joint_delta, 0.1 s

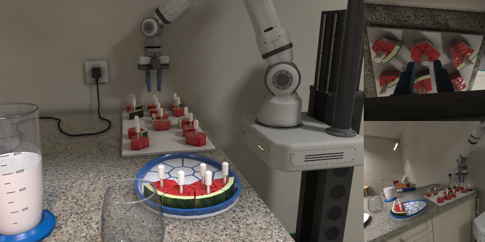R joints 25 17 112 0 51 56, 480 -195 102, 0 0 -100, -99 -16 0, 28. Torso joints 466. Camera 581 1024 323, -16 -95 -28, -99 17 -1

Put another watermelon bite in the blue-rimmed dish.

R500507504500490500500
